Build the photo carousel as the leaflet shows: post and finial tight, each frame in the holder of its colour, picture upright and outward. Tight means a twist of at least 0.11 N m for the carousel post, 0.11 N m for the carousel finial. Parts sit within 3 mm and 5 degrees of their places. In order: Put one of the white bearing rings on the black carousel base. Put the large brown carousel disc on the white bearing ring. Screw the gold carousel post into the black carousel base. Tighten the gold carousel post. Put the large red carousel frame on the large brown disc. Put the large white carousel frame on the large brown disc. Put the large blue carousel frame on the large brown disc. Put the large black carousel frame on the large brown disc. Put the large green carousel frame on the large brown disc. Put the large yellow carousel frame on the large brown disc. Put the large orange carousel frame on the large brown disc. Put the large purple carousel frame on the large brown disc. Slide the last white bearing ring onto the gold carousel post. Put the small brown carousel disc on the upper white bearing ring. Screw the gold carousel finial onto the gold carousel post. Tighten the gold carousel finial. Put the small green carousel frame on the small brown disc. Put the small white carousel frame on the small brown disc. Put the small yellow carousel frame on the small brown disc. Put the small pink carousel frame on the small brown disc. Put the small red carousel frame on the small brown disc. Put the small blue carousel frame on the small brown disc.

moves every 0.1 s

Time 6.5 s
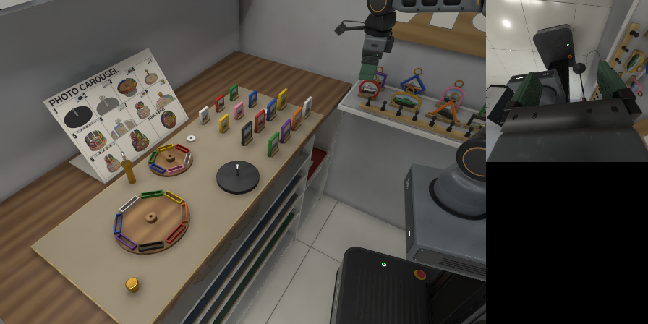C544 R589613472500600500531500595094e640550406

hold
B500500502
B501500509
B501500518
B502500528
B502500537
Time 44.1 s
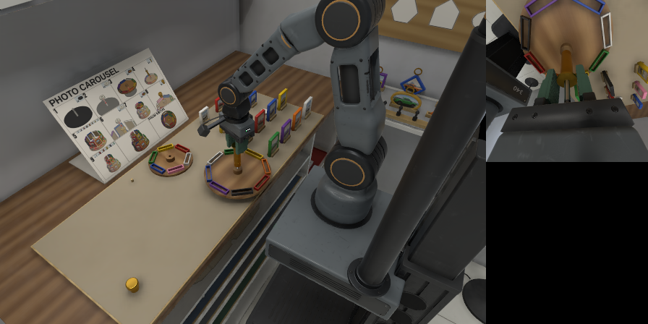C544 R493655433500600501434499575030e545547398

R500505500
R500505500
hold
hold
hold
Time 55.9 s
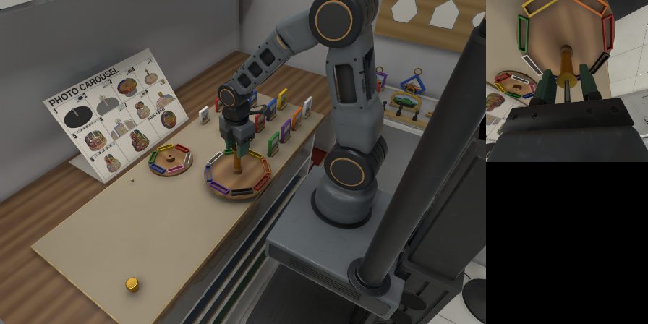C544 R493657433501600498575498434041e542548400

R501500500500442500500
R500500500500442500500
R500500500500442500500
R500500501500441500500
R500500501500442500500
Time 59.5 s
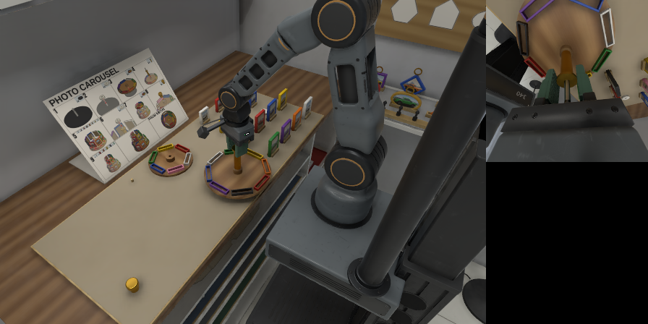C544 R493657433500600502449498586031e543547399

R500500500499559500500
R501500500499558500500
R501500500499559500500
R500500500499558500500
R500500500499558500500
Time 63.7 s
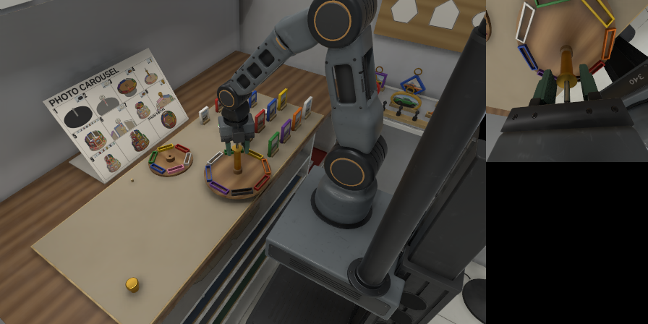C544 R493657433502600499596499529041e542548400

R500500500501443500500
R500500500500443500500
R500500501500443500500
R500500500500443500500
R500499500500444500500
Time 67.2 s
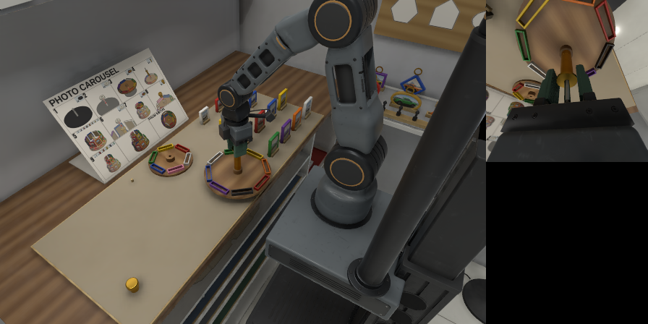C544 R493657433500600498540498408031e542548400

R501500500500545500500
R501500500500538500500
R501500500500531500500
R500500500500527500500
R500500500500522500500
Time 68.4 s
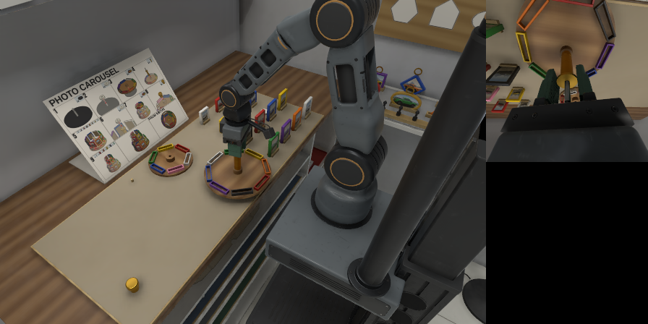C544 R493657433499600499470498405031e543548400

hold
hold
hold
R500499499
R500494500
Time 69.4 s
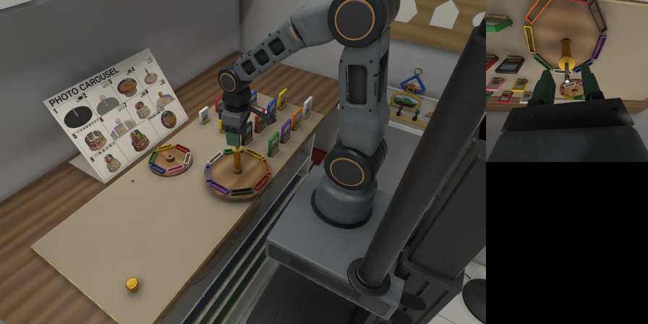C544 R493643433499600499470499405045e551545394

R500442500
R500442501500500499500
R500448501
R500456501501500499500
R500469500
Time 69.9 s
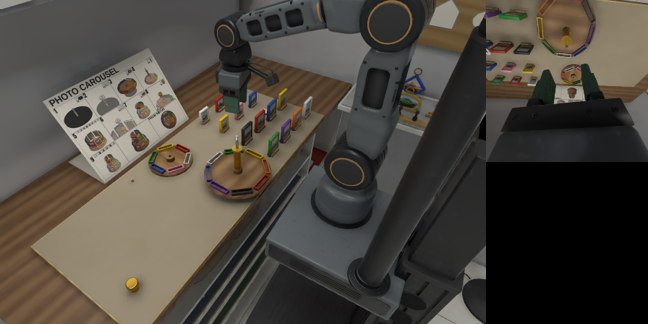C544 R493616433499600500470500405045e561544387

R499479500
R499490500
hold
hold
hold
R500505500e499504500
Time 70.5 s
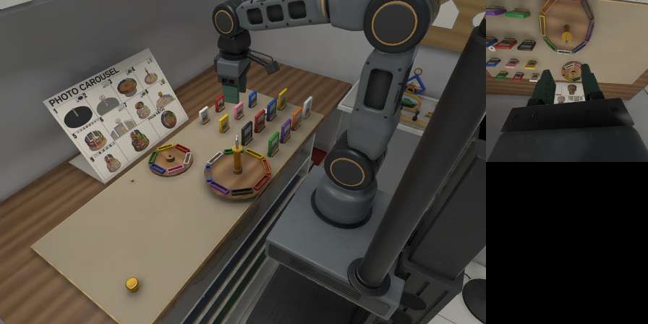C544 R493610433500600500470500405045e562544387

R500512500e499512500
R500519500e499519500
R500525500e499522501
R500526500e499522501
R500525500e499522501
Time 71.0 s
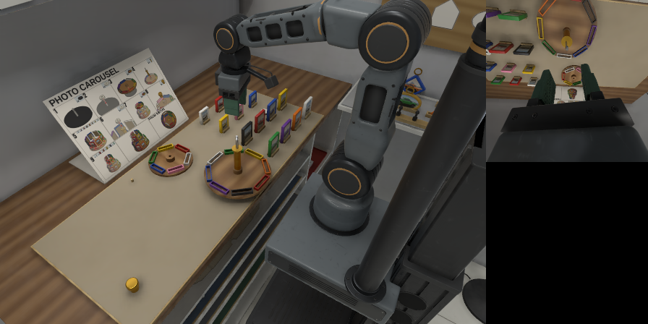C544 R493621433500600500470500405045e562553387

R500521500e500521500
R501521500e500521500
R500520500e500521500
R500520500e500521500
R500519500e500522500
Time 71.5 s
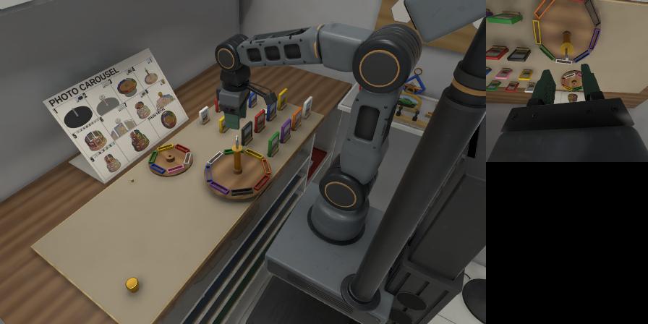C544 R493631433500600500470500405045e562564387

R500514500e501521500
hold
hold
hold
hold
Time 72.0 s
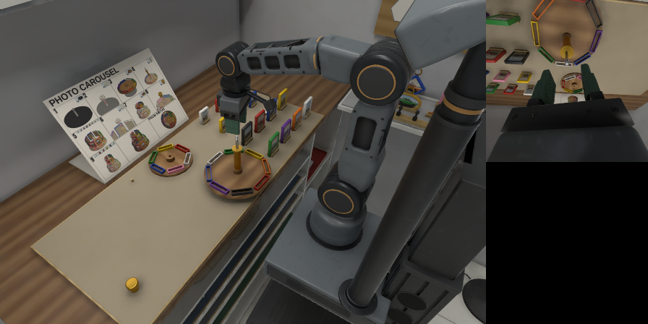C544 R493635433500600500470500405045e562569387

hold
R501494503500498500500
R502488507500496500481
R505492517500491500500
R509502529500484500500
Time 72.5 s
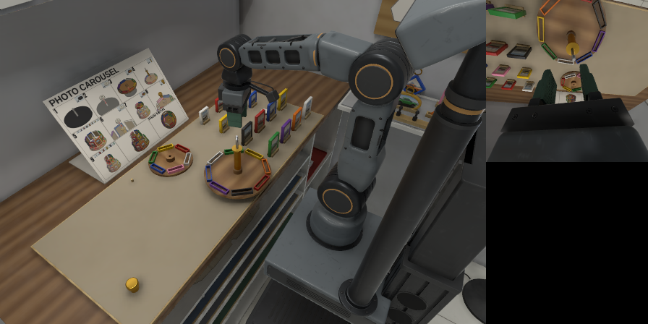C544 R494632438500600500479500402037e561569387

R513514542500476500500
R516521552500471500500
R518525557500468499500
R518526559501467500500
R519527559501466500500
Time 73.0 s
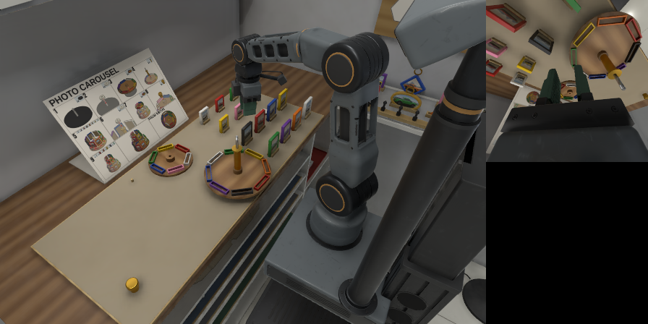C544 R502643465500600499532499405026e552571399

R519527559501466500500
R518527559501466500500
R518527558501467500500
R516528551501471500500
R513528541501476500500
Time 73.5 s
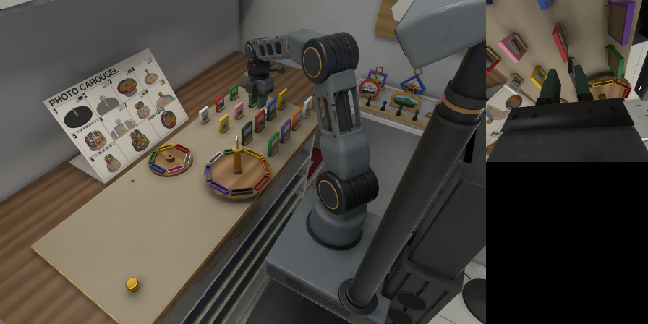C544 R511657494500600499578499437026e545579420

R508525526501485500500
R504520512501493500500
R501512503
hold
hold
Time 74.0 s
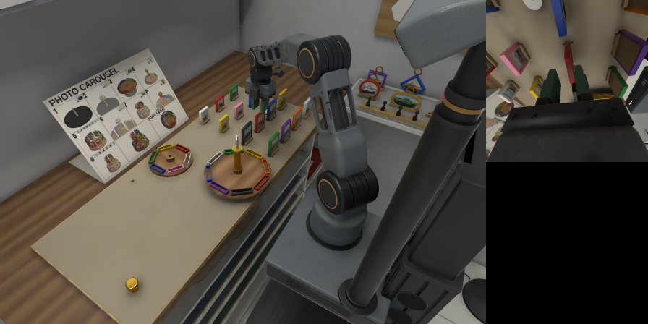C544 R512664499500600500584500445026e544583427

hold
R500504498
R501509496
R501514495
R501517497
R500517499
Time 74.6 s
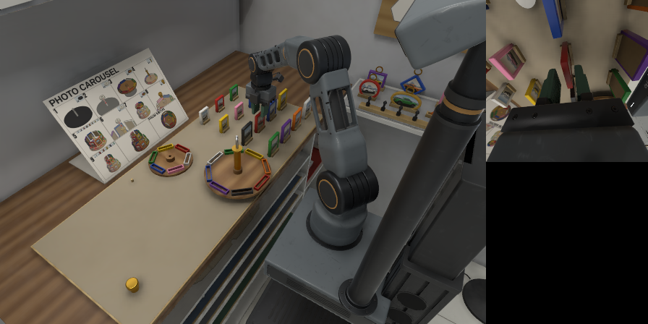C544 R513669497500600500584500445026e543583428

R500513500501500500473
hold
R500501500
hold
hold
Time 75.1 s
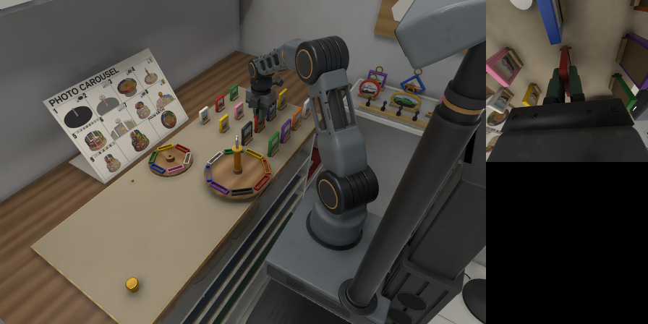C544 R513673497500600501584500445009e543584428

hold
R500499500
R500493500
R500484500
R500472500
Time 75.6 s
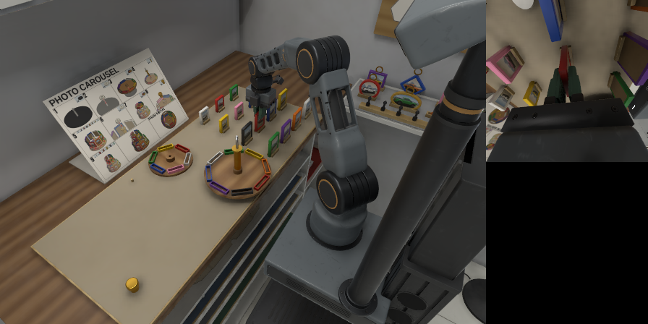C544 R513670497500600501584500445009e543583427

R500463499
R499459494
R499464486499500500500
R499476472
R499488457
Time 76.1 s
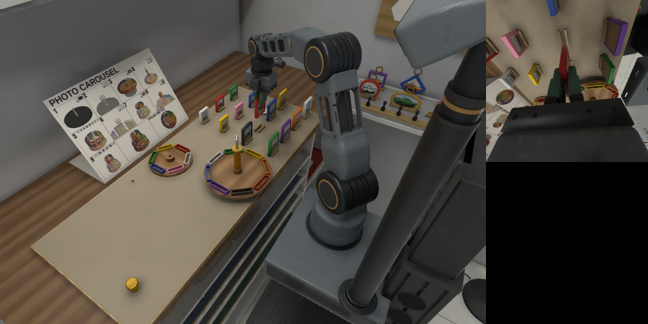C544 R513652491500600500584500445009e547577418

R498494443500501500500
R498497437
R498498433499501500500
R498499431499501500500
R498500431499501500500
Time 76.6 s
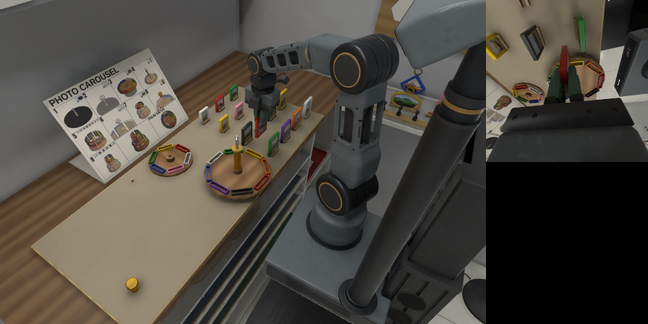C544 R512650459500600501583501444009e557570394

R498502433499501500500
R498504434499501500500
R499507436499501500500
R499511445499501500500
R499516459
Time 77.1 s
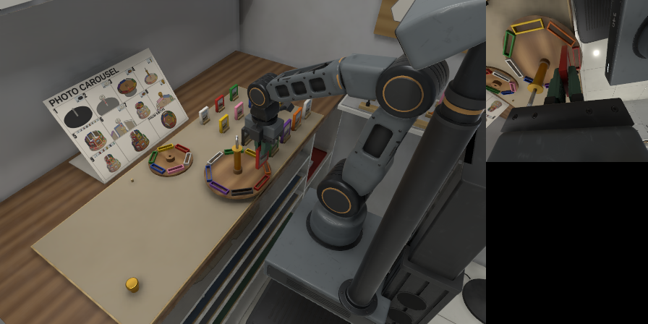C544 R512654426500600501582501443009e573571378

R499518476
R500518489
R500511497
hold
R500500500
hold
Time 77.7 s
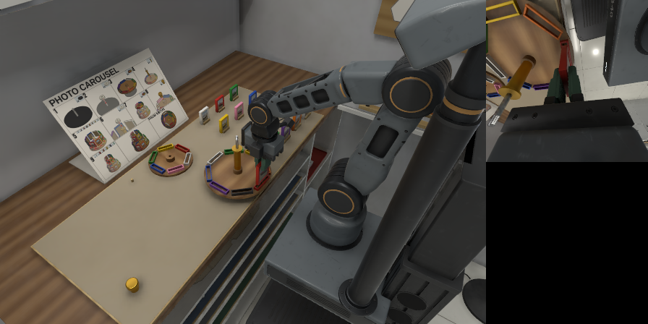C544 R512660419500600500582500443009e574571379

hold
R499502500
R499505500500501500500
R499506500
R500506500
R500506500
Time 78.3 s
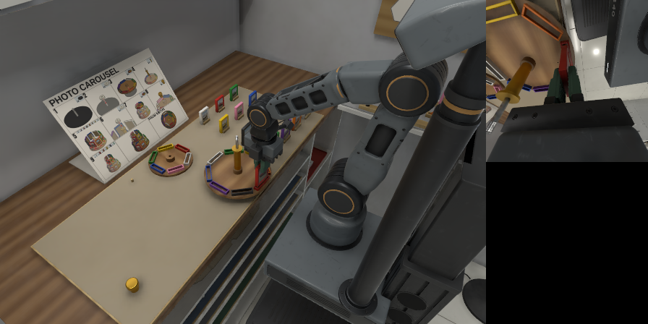C544 R511662419500600500581500442009e573570380

R500506500
R500506500
R500505500
R500505500
hold
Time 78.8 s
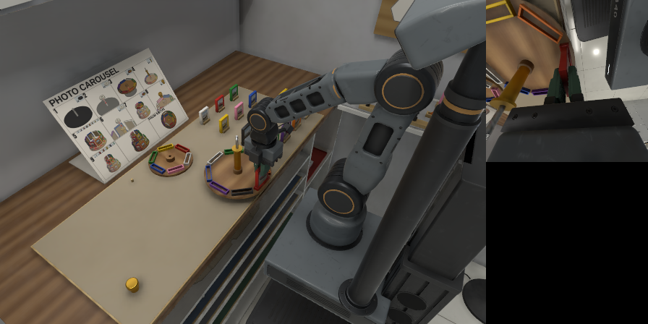C544 R511666419500600500581500442009e571570381

hold
hold
R500500500500500500518
hold
hold
hold
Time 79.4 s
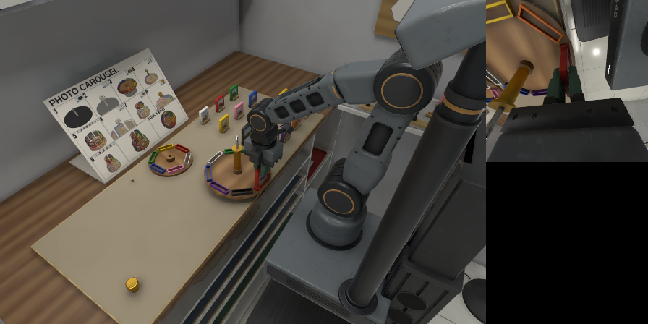C544 R512666419500600500581500442015e571570381

hold
hold
R500497501
R500490501
R501481502
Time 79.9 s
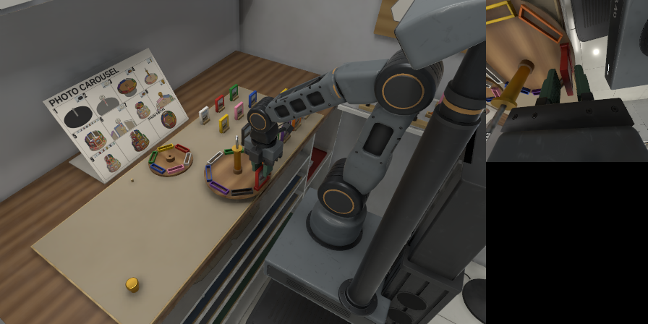C544 R511664420500600500581500442027e572570380

R502473504
R506474512
R512483523
R518492536
R523499547
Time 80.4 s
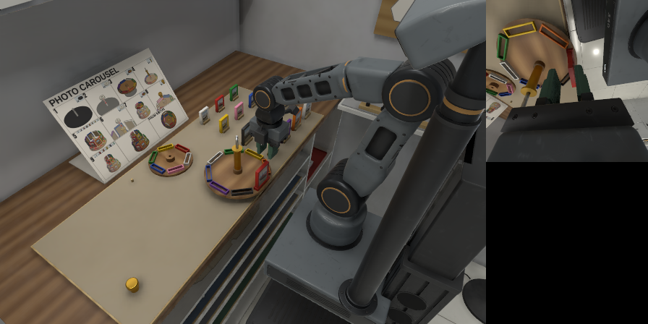C544 R516654429500600500581500442027e573571376

R527502555500499499500
R529504558
R530504558501499500500
R530504558501499500500
R529504558
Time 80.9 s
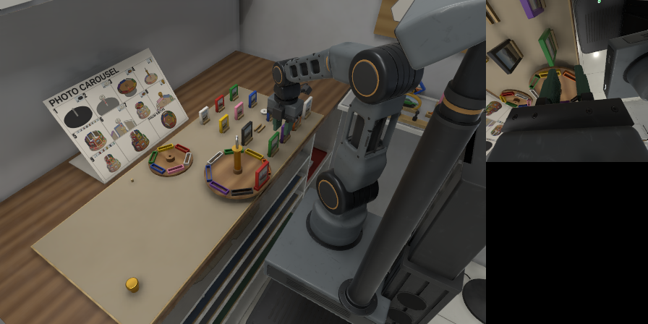C544 R530655457499600499582500443027e561569388

R529504559501499499500
R529504557
R530504558501499499500
R529504558
R529504558
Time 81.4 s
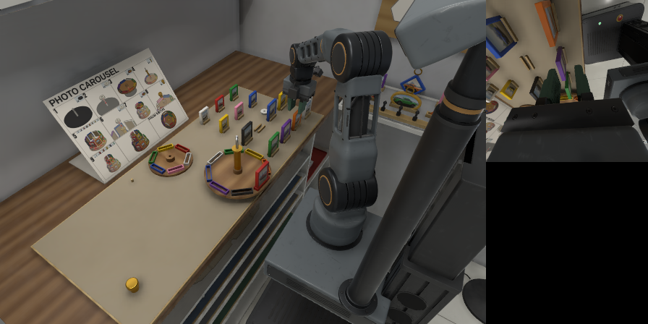C544 R545656487500600499583500444027e557573411

R529504558501499500500
R528504556
R526506551
R522511543
R515515530501499499500
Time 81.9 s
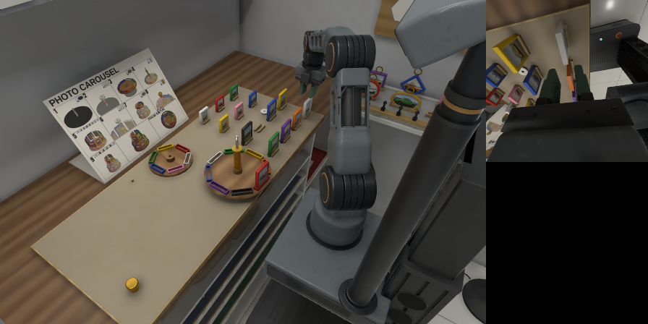C544 R558659514500600499583500445027e560585434

R507517516
R502514506
R500507502
R500502501
hold
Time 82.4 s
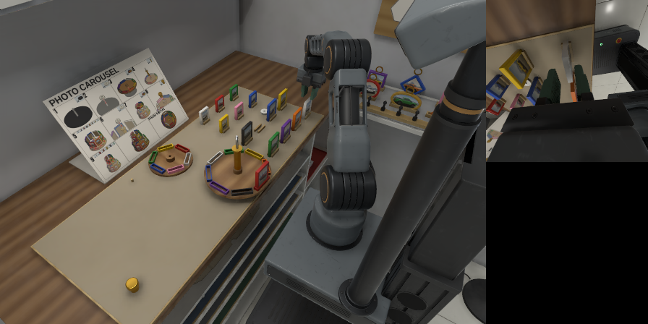C544 R560664519500600500584500445027e561588438

hold
R500504499
R500510498
R500515498
R500518498
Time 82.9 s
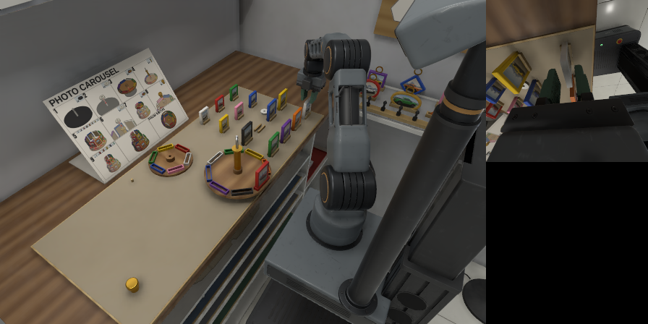C544 R560669518500600500584500445027e561589439

R500516499
R500511500500500500473
R500505500
R500502499
hold
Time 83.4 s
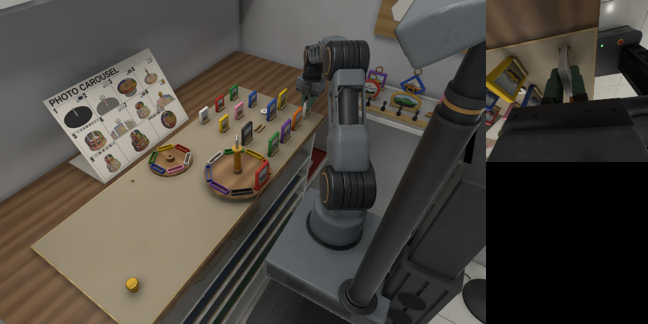C544 R560673518500600500584500445012e561590440

hold
hold
R500498501
R500493501
R500486500
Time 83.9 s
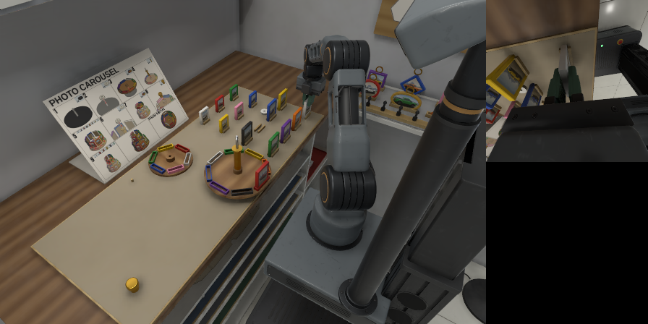C544 R560671518501600500584500445009e561590440

R500475500
R499466500500499500500
R496461498500496500500
R492463494500492500500
R484473487500484500500
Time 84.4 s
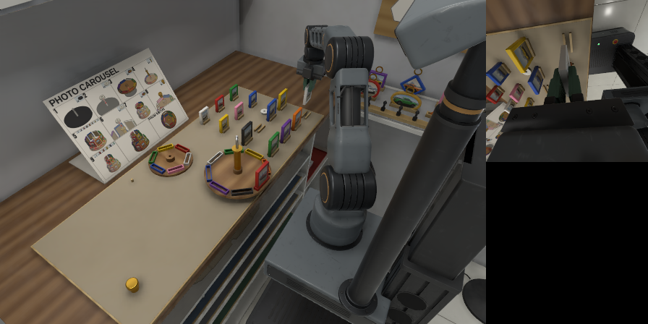C544 R558654516500600501588500453009e560585435

R475484479499474500500
R464492471499465500500
R458495466500459500500
R455497464500455500500
R456499464499454500500
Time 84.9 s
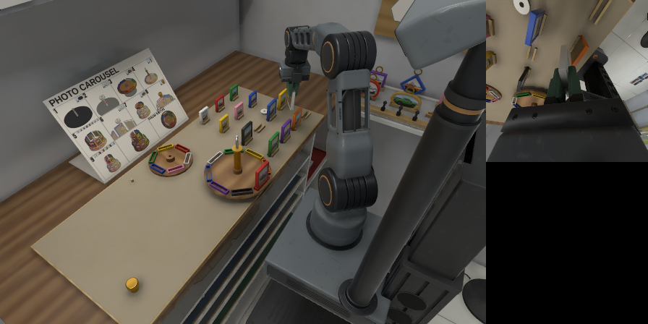C544 R539650500501600501598499519009e555578422

R455500464499454500500
R454500463500454501500
R454499463500454501500
R455500464499454500500
R455500464499454500500
